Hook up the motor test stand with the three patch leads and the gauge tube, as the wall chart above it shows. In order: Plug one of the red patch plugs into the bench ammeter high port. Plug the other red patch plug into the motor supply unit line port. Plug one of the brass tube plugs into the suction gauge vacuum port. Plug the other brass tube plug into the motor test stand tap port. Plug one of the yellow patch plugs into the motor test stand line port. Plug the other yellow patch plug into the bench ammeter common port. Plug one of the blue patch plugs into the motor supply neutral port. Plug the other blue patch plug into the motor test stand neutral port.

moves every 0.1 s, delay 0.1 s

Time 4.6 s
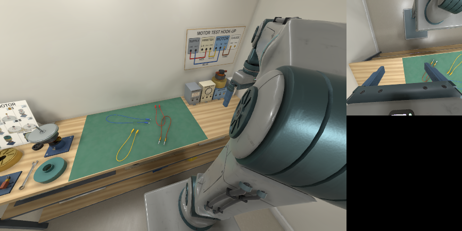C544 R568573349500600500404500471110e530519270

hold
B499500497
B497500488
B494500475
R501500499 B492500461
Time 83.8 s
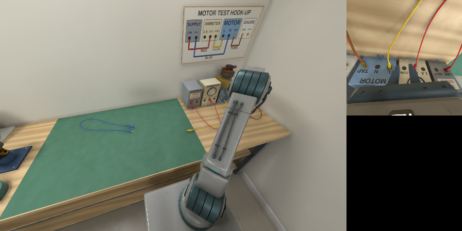C544 R590625425474586543415501447024e560545333

R450503454499469501500
R451503454499469501500
R451503454499469500500
R452502454499470500500
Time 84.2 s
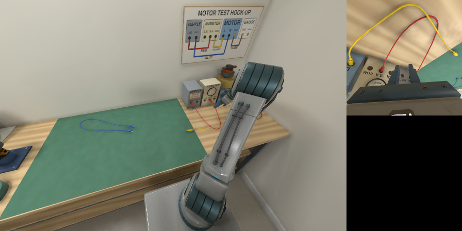C544 R571626407458586529444500417024e556536323

R452502453499470500500
R453503453499470500500
R453503454499470500500
R455505456499471500500
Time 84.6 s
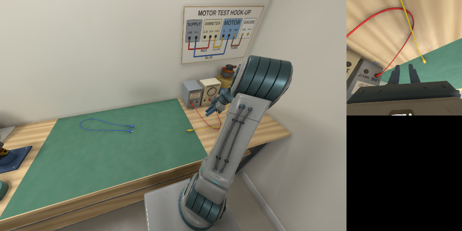C544 R552627388451587509482501402024e550530315

R460510461499474500500
R468518471499481500500
R478521482499488500500
R487519491
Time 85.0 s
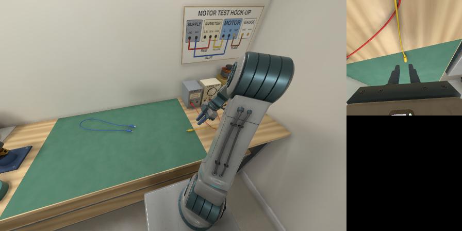C544 R537632374451587493513500401024e545527311

R494513497
R498506500
hold
hold
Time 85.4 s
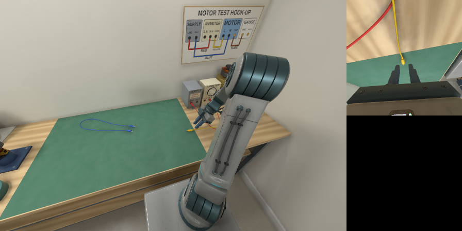C544 R535636373451587492516499401024e546528313

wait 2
R497504500
R493510500500500501500
R486519500500499501500
R482525501500498501500
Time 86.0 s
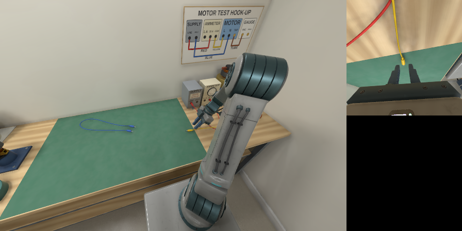C544 R533639373450586492516500401024e546528314

R483524501
R489519500e499506512
R495512499e498503507
R498507499
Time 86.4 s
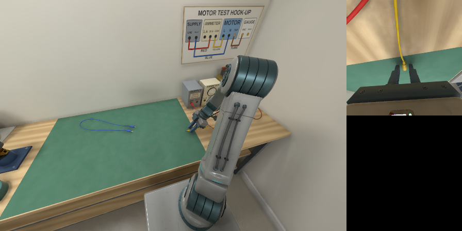C544 R527648373450586491518500402024e546531320

R500503500
hold
hold
R500501500500500500476
hold
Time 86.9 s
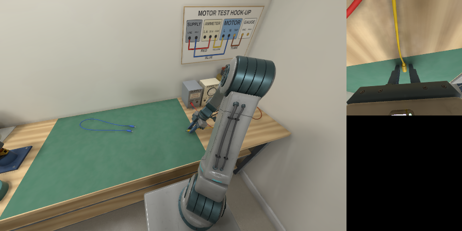C544 R527649373450586491518500402024e546532321

hold
hold
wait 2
R500495500
R500486501500501500500
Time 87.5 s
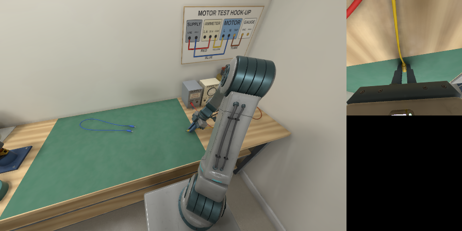C544 R527649373450586491518500402012e546532321

R503470502500503500500
R509460504500508500500
R519461509500518500500
R528470513500527500500
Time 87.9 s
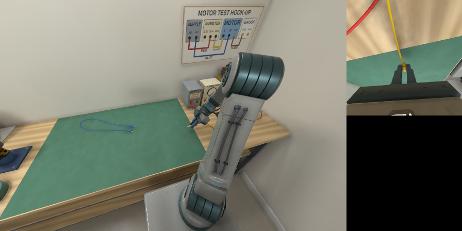C544 R529637374450586495510500400012e544528314

R535482516500532500500
R536490516500533500500
R536495517500533500500
R537496517500533500500
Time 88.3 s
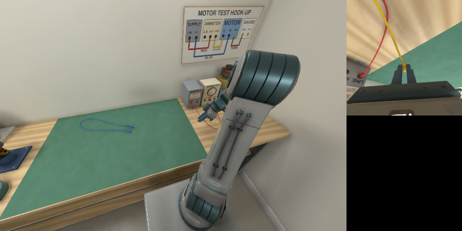C544 R543630380452586516467499406012e543525307

R539496519500533499500
R541496523501533499500
R544496530501533499500
R547497536500532500500
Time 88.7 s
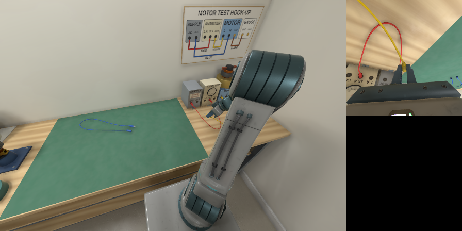C544 R559628389465586536428500430012e544525305

R548498544500528500500
R545498550500522499500
R540499555500516499500
R536501557500512499500
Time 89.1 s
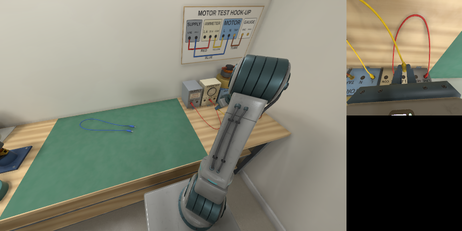C544 R577627407480587546408499461012e548529314

R529506554501508500500
R521512550501506500500
R510519539
R500522530
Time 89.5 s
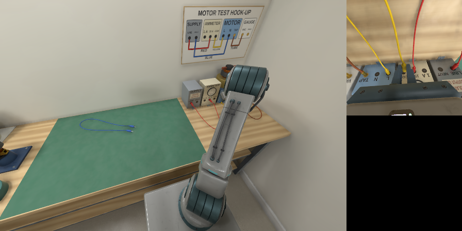C544 R588630428485587548404499472012e554540330

R496519518
R496512511
R498506505
hold
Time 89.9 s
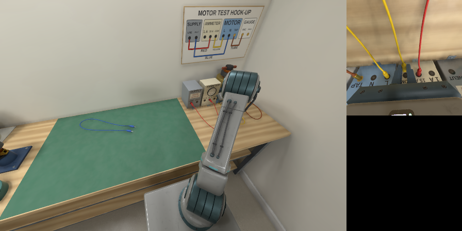C544 R587637435485587548404499472012e556547338

hold
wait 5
R499500502
R498500504
R498500505
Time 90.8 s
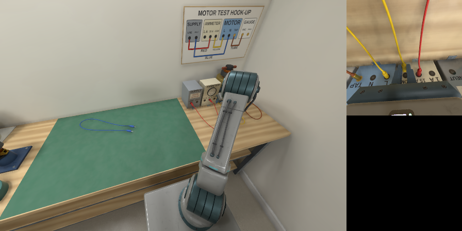C544 R587637435485586548404499471012e556548338

R498499504
R499499504
R499499504
R499500505
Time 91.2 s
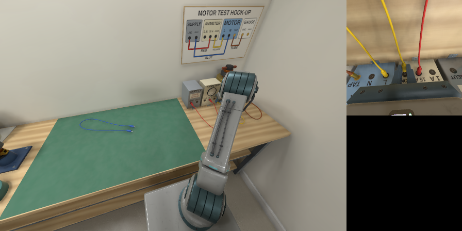C544 R586637437485587548404499471012e555549339

R498500505
R498500506
R498500506
R499500506
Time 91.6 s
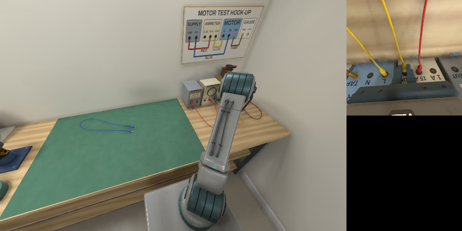C544 R586637439485587548404499471012e555550341

R498500505
R498500507
R497500508
R497500509
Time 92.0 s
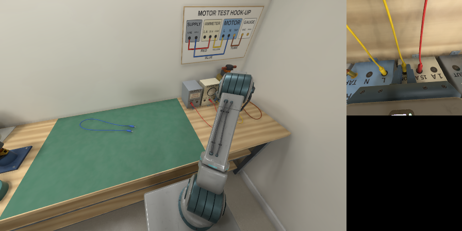C544 R585637441485587547404499471012e555551342

R497500509
R497500510
R497500510
R497500508
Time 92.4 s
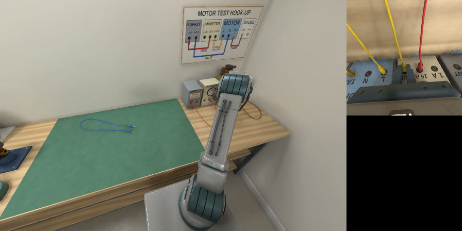C544 R585637443485587547404499471012e555552344

hold
hold
R499500504
R499500501
R500500499
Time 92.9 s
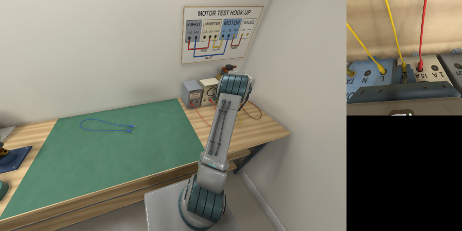C544 R584637443485587547404499471012e554552344

R500500498
R500500498
R501500498500500500500
hold
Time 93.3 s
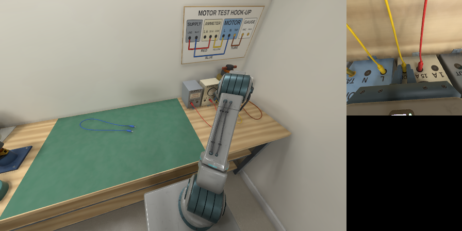C544 R585637442486586548404500472012e555552343

hold
R500500498500500500513
hold
hold
hold
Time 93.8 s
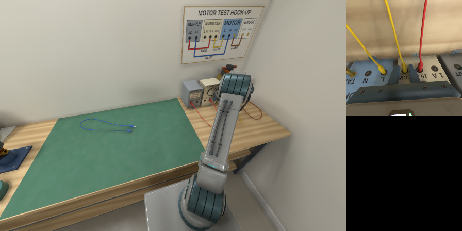C544 R585637442486586548404500472025e555551342

R501498498
R502493495
R501484488
R501475480500501500500
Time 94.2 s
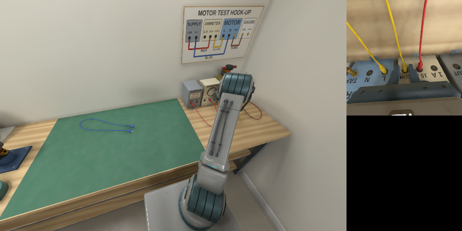C544 R585635441486586548404500472025e555551342

R491472474500505500500
R474477473500512500500
R454486476499517500500e455468474
R444494480499520500500e448474477
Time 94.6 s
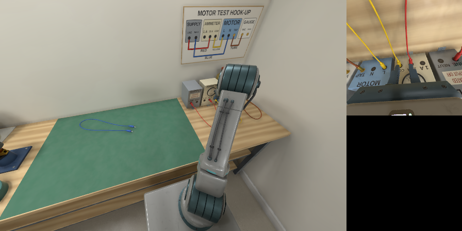C544 R579626431491586550402500482025e549540332

R440499483500522500500
R439501484500523500500
R439501483500522500500e451489480
R439501483500522500500e456492480
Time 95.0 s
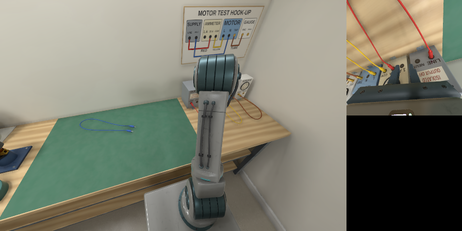C544 R555625424506586550401500512025e528531323

R439501483500522501500e458495482
R438501483500523501500e457499484
R438502483499523500500e453504486
R438502483500523500500e449509486
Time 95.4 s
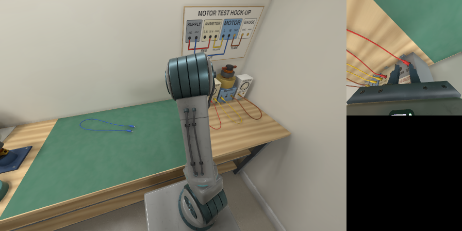C544 R531626416521587546409500542025e511529316

R438501483500522500500e447512486
R438501482500522500500
R438501482500523500500
R437501482500523500500
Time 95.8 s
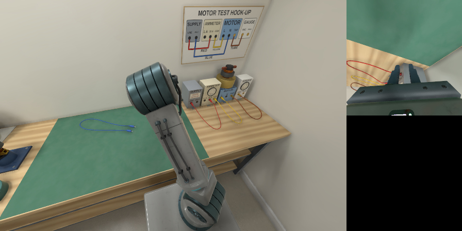C544 R506626409534586537426500567025e490533310

R437501481500522501500
R438501481500522501500
R438502481500522500500
R437502481500522500500
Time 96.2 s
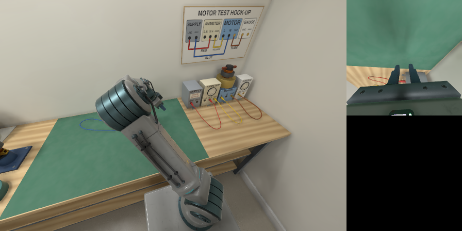C544 R481626401543587525451499587025e473542306

R437502481500522500500
R438501481500522501500
R438502481499522501500
R438501480499522501500
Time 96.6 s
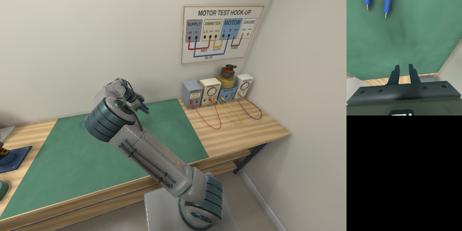C544 R456627393549586511479499598025e460554307

R438502481500522500500
R438503481500522500500
R447510483500519500500
R462519487499515501500
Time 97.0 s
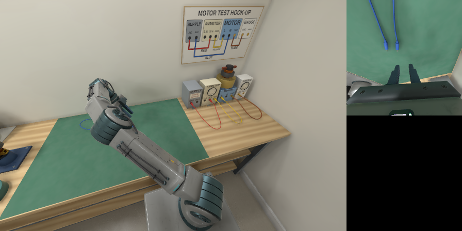C544 R431628385550586496510499600025e453569314

R480523492500510501500
R494519498
R501512500
hold
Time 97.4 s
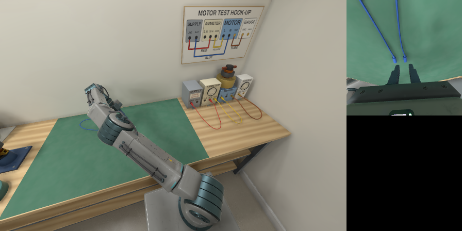C544 R423635382549586490521499598025e450580320

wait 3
R500500500
hold
hold
R503504500
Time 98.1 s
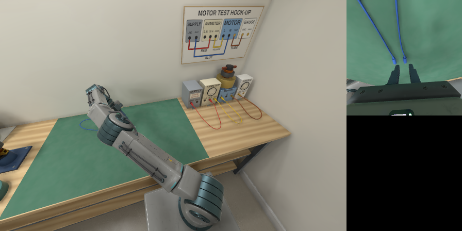C544 R423636382549587490521500598025e450580319

R507510499
R513520498
R517527497499501499500
R516526498
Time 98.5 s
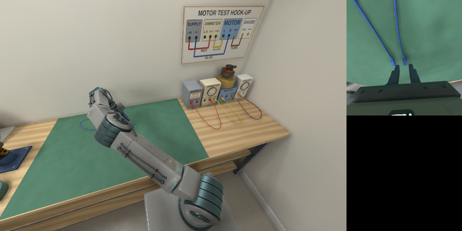C544 R427642381549587490521500598025e449579317

R510521499
R505513499
R503508499
R501503500
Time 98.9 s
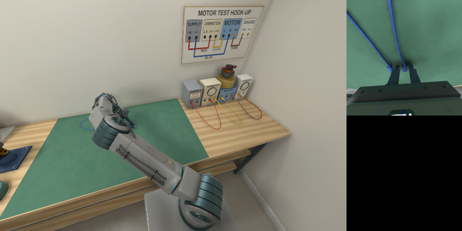C544 R431649381550586489522500598025e448579316

hold
R501503500500500500476
hold
hold
R502503502
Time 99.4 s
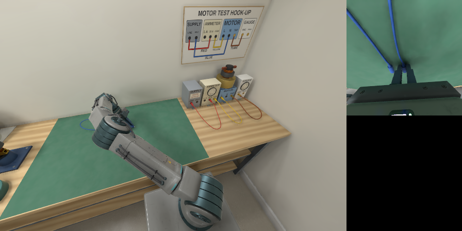C544 R431649381549586488522501598012e448579316

hold
hold
R502496502
R502488502
R504472501501498500500
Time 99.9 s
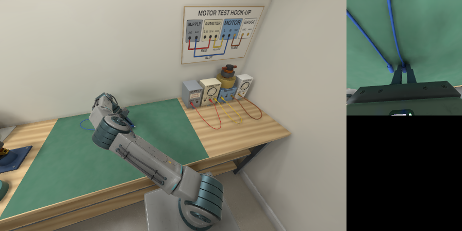C544 R431649381549586489522500598012e448579315

R510461500500495500500
R524461500500487500500e508466478
R540469501500478500500
R551481501500471499500
